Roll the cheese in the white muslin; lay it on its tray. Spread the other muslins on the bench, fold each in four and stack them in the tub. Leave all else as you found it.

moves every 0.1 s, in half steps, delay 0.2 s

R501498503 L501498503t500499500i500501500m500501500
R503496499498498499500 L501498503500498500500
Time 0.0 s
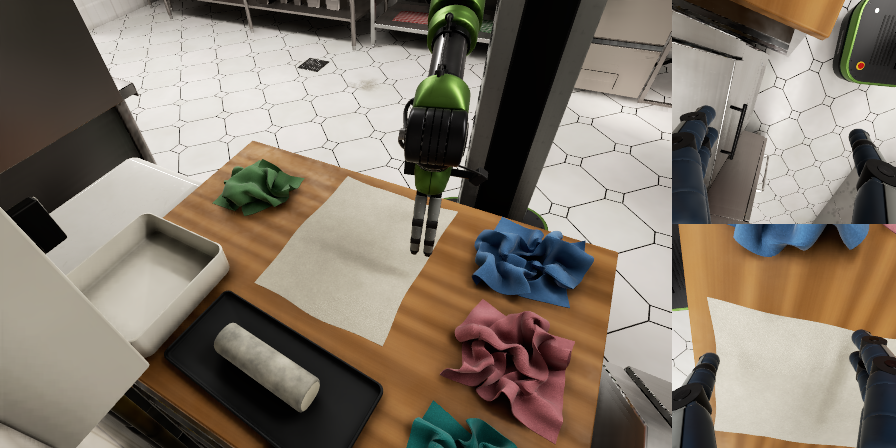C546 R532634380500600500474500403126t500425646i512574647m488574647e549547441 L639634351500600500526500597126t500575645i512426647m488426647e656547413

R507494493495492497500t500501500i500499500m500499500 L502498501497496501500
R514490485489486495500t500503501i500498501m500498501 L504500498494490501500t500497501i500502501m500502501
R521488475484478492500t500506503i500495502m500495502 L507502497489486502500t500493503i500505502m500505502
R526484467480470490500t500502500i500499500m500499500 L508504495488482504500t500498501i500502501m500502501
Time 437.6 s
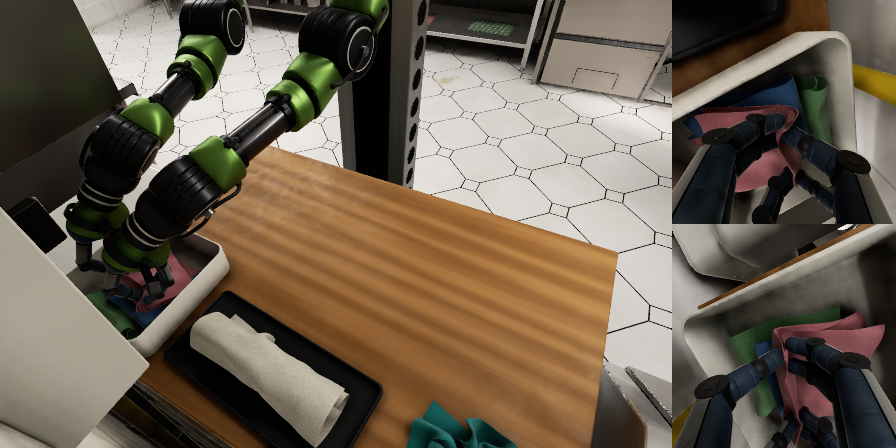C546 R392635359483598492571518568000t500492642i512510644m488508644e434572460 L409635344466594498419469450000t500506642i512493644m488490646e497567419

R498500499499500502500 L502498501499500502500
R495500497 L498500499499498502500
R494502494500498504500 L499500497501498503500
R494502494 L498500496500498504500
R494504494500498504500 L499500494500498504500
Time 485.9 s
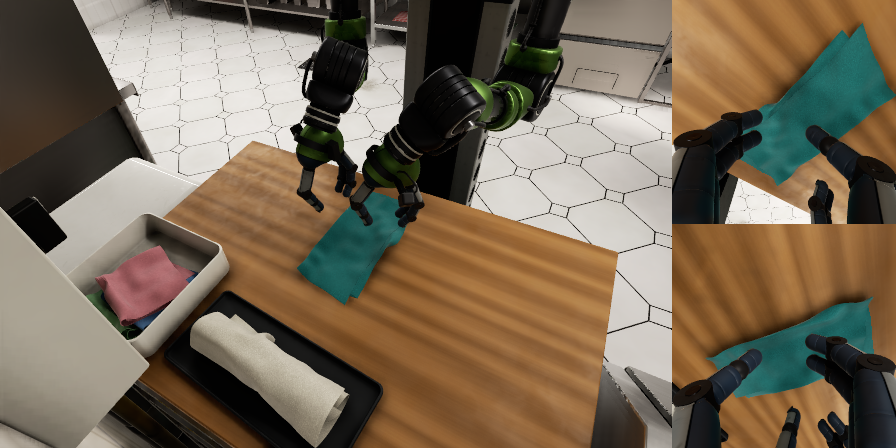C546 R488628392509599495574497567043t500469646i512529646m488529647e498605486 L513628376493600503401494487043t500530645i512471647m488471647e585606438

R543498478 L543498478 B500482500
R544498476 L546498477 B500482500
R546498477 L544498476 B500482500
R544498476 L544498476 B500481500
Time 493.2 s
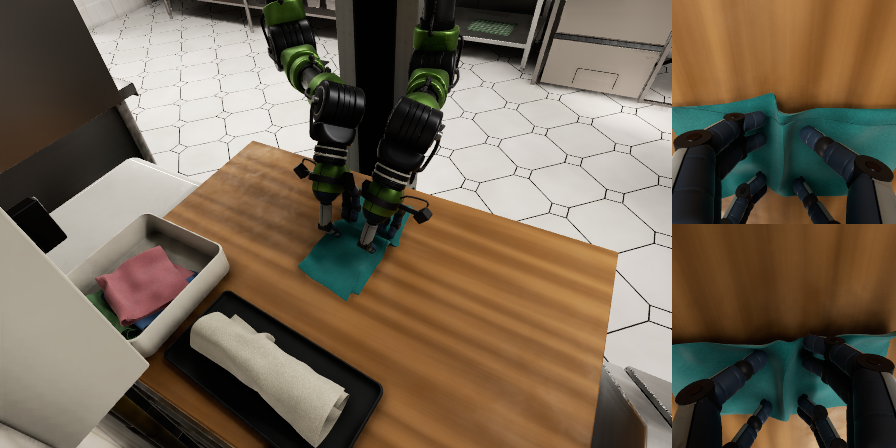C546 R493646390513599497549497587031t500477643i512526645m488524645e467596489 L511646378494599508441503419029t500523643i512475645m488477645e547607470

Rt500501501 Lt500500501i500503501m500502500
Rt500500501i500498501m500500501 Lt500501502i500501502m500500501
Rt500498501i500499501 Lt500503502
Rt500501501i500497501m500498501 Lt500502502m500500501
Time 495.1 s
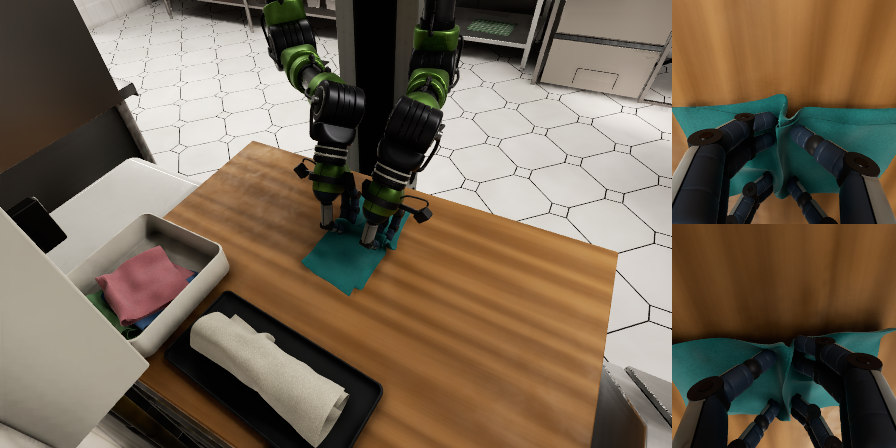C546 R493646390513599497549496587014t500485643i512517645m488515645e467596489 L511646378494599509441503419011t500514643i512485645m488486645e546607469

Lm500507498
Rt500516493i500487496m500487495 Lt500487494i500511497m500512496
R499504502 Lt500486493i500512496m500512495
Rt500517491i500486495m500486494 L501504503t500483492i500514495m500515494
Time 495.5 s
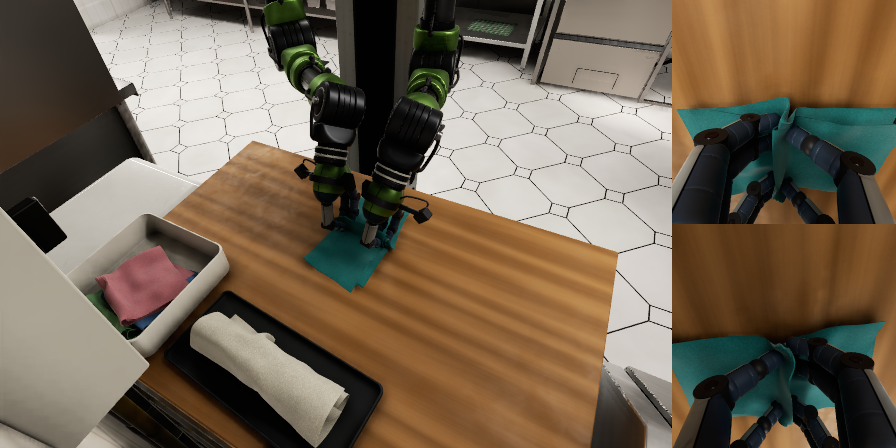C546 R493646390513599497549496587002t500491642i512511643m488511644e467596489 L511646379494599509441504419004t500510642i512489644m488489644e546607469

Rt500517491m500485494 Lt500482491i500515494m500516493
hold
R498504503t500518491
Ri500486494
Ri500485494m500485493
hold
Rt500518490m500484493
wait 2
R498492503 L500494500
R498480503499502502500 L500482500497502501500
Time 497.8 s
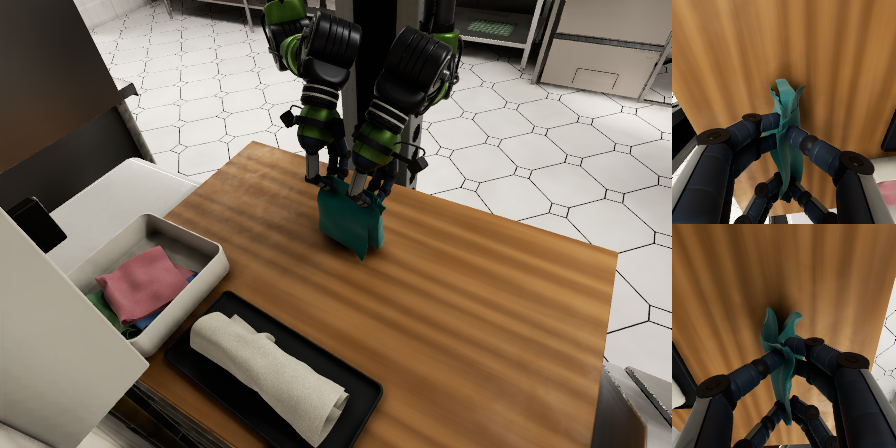C546 R488618391507599492554503584000t500492642i512509644m488509644e468594486 L505618378488599503431494428002t500509642i512490644m488491644e545606463

R414484519498510503500 L414482516496514507500
R413488520500510504500 L412486515497514505500
R414490519500510504500 L412490515496512507500
R413494520500510504500 L410494514496512507500
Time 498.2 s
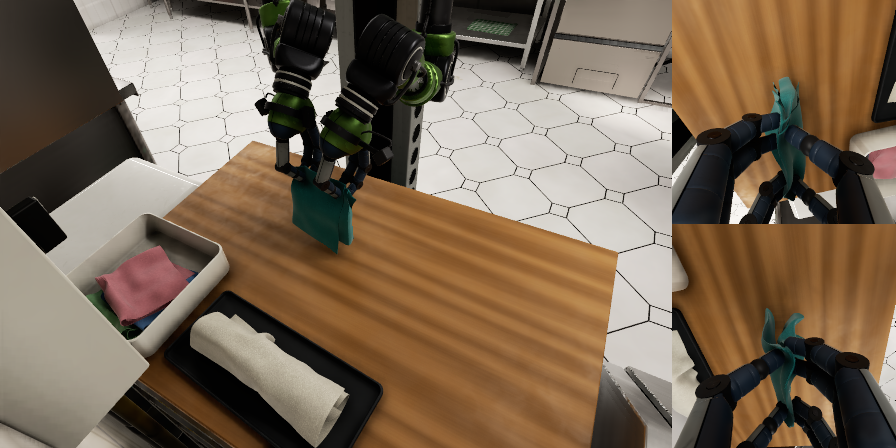C546 R475614393505599490559506581000t500492642i512509644m488509644e464596488 L492614380485599501426489434002t500509642i512490644m488491644e542605460

R413496518498508506500 L410496514496512507500
R413498518498508506500 L410498514496512507500
R412498515498508506500 L410500514496510507500
R412500515498510506500 L410500511496510507500
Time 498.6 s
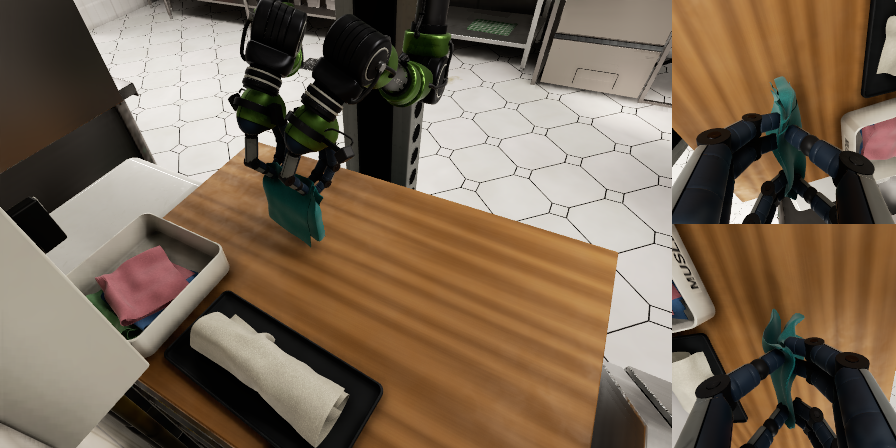C546 R462613395502599489562508578000t500492642i512509644m488509644e460598491 L478613381482598500422486439002t500509642i512490644m488491644e538605458

R413500513498510506500 L411500509496510507500
R413502513498508506500 L411502509496510507500
R418504514500508507500 L415504510496510507500
R423506512499506509500 L421506509496508507500
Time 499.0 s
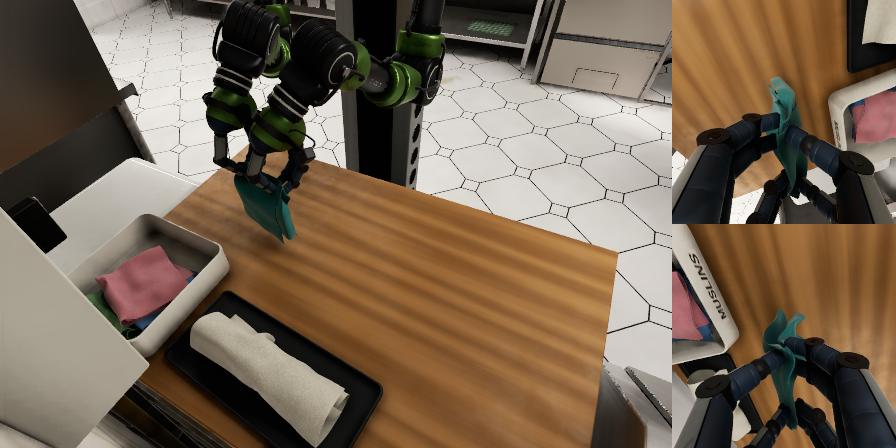C546 R448613396498599488566510575000t500492642i512509644m488509644e456599493 L464613383479598499419482444001t500509642i512490644m488491644e534604455

R436506511 L435506508497506505500
R450504508498504506500 L451506506497504505500
L471504505
R485500505 L484502502
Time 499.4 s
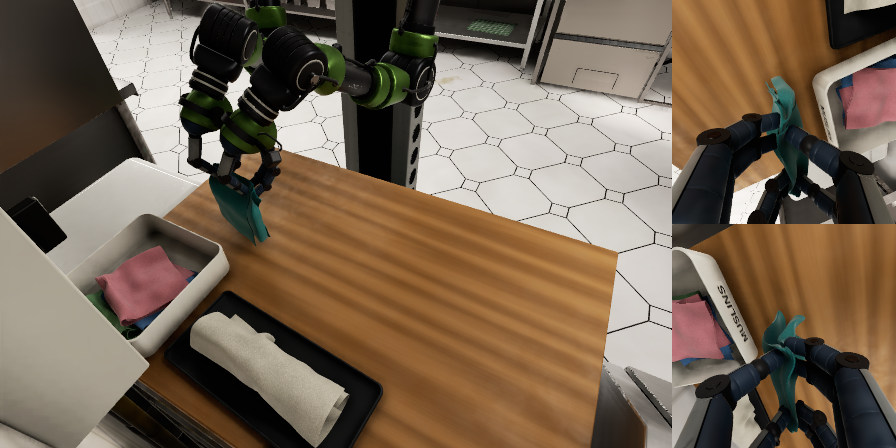C546 R437614398494599488568513573000t500492642i512509644m488509644e452600494 L452614384476597498418479447001t500509642i512490644m488491644e530602454

hold
hold
hold
hold
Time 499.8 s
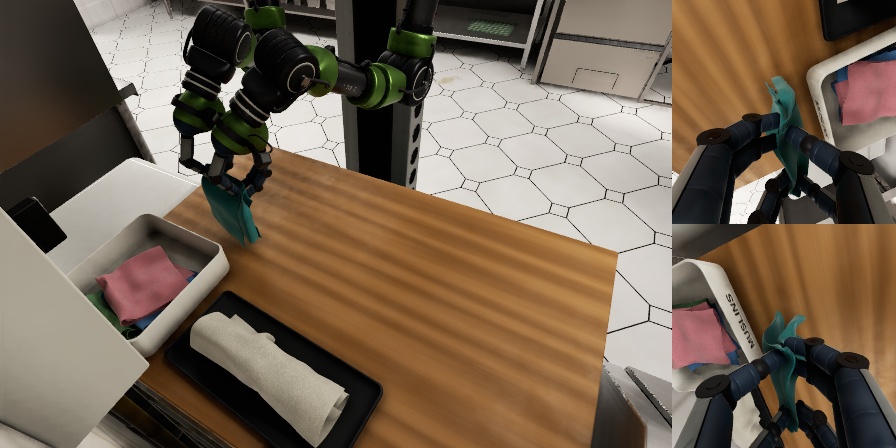C546 R434614398493599488568514572000t500492642i512509644m488509644e452600495 L449614384475597498417478448001t500509642i512490644m488491644e528602453

hold
hold
hold
hold
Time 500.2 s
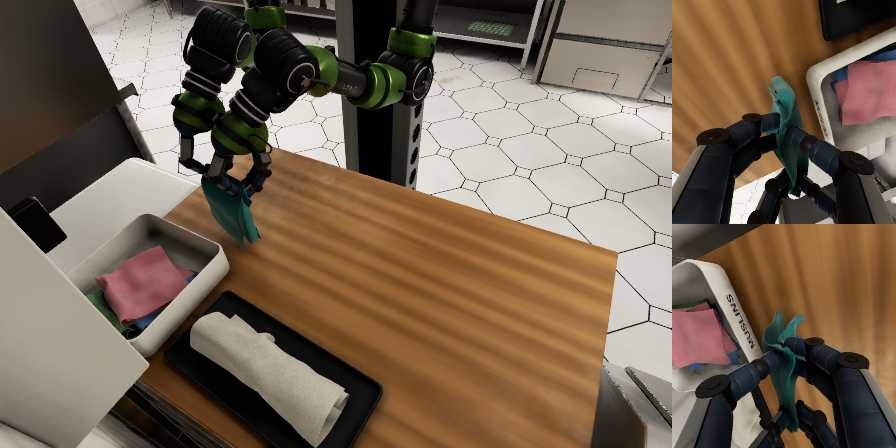C546 R434614398493599488568514572000t500492642i512509644m488509644e451600495 L449614384475597498417478448001t500509642i512490644m488491644e528602453

hold
R494500501500502500500 L497500501500502500500
R489500502 L490500501499502502500
R477502502502506501500 L477502499498504503500
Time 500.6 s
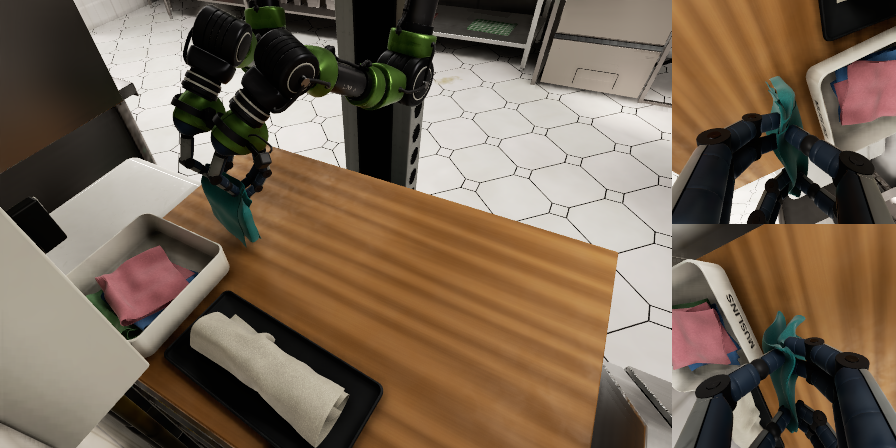C546 R434614398493599488568514572000t500492642i512509644m488509644e452600495 L449614384475597498417478448001t500509642i512490644m488491644e528602453

R469504499501506503500 L469504497497504505500
R463506491501508503500 L463508488497506505500
R462510481500508504500 L462512481497504508500
R463512472 L463514472497504508500
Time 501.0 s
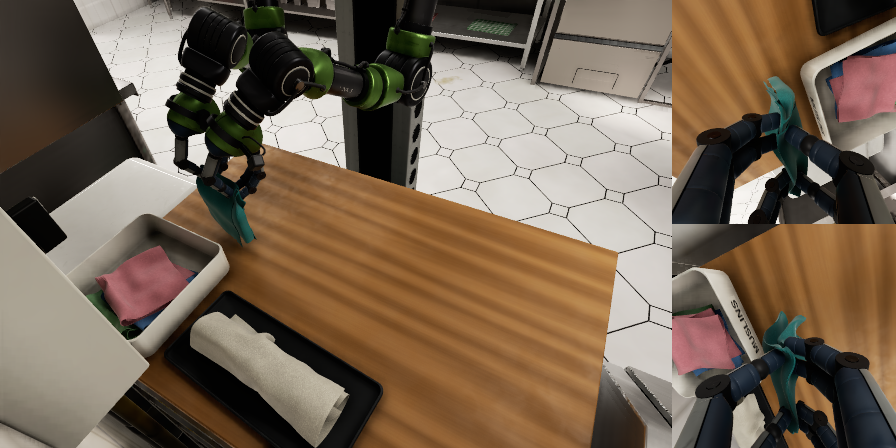C546 R430615398492599488570514570000t500492642i512509644m488509644e451600495 L445615383474596497417476450001t500509642i512490644m488491644e527602453

R466516468500506504500 L468516468497502508500
R467516467500504504500 L471516464
R468516465 L471516464497500505500
R467516467 L469516463
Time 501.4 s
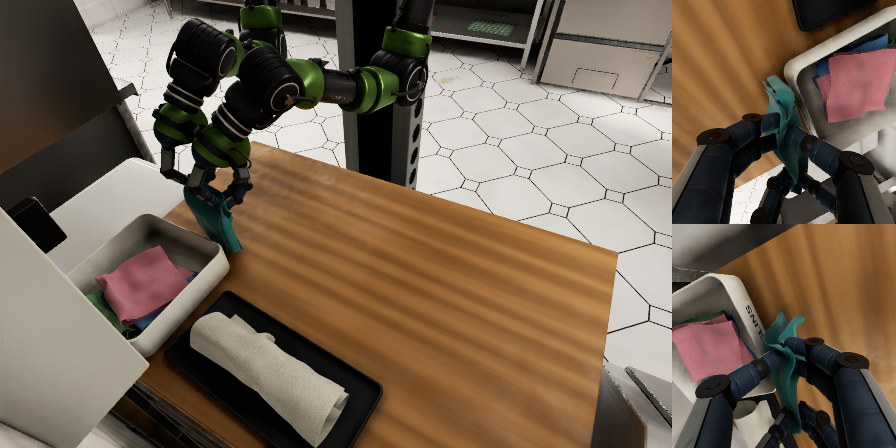C546 R424617393490599489572515568000t500492642i512509644m488509644e449598492 L440617379470595497417472452001t500509642i512490644m488491644e525600450

R467514467 L466514464
R464514467 L465514466499500502500
R464514467 L465514466
R464512467 L465514466
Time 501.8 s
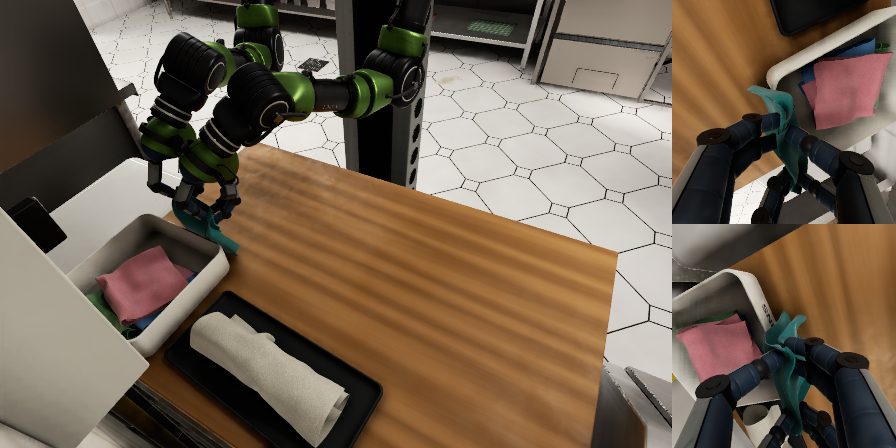C546 R419620388489599489572516567000t500492642i512509644m488509644e448596487 L434620373469595496417471452001t500509642i512490644m488491644e522598446

R464512467 L466514464
R465512466 L466514464
R465512466 L468514465
R465512466 L468512465
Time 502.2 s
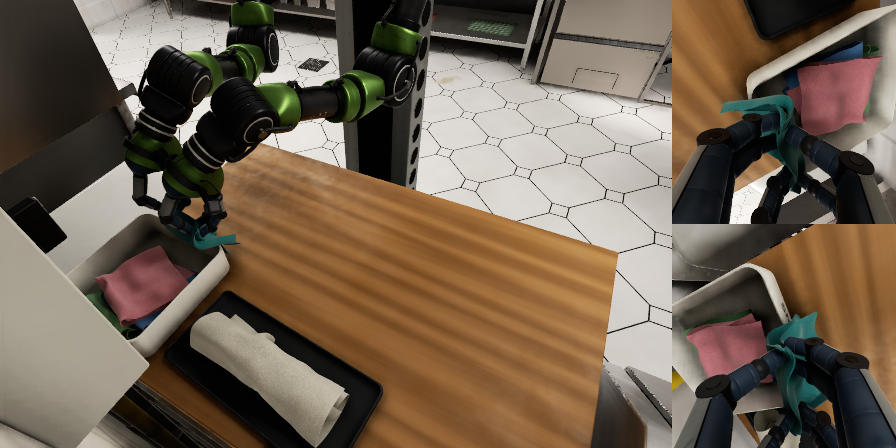C546 R414622382489599489572516567000t500492642i512509644m488509644e445594483 L429622368468595496417471452001t500509642i512490644m488491644e518595442

R465512466 L468512465
R465512466 L468512465
R467514467 L468514465
R468512468 L471514467
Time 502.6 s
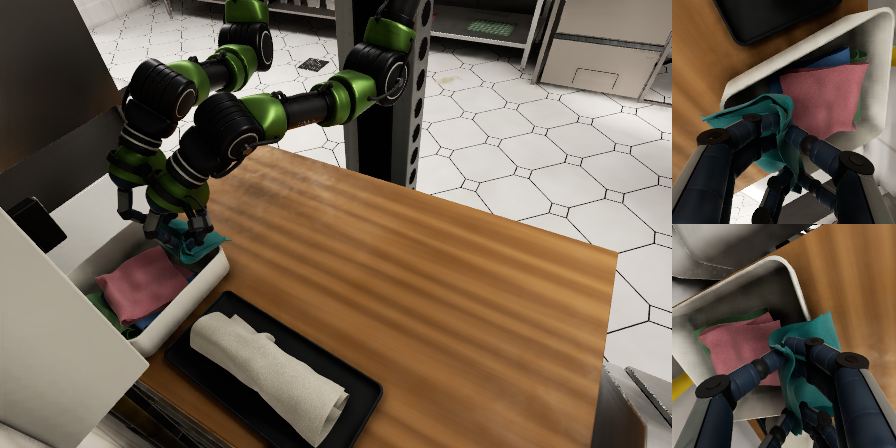C546 R408624376489599489572516567000t500492642i512509644m488509644e443590478 L424624362468595496417471452001t500509642i512490644m488491644e513591437

R470512469 L473512468
R476508475 L478510474
R481506481499500502500 L484506480
hold
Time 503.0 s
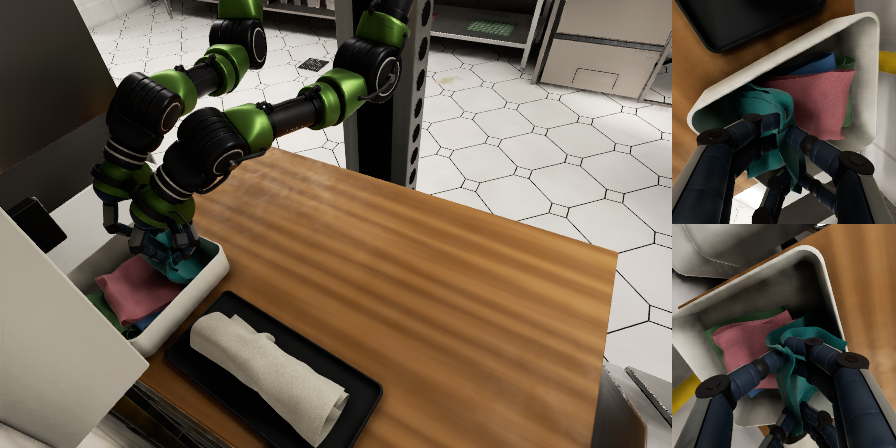C546 R403627371489599489572516567000t500492642i512509644m488509644e440587473 L419627356468595496417471452001t500509642i512490644m488491644e509586432

R495500497 L496500495
hold
hold
hold
